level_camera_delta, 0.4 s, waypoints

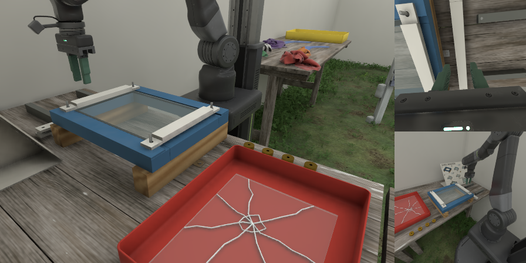R -336 202 720, 0 100 0, -81 0 59, 38. Base. Camera 336, 0 46 89, 100 -1 0

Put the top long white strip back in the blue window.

R505605506500500500500 B500500500
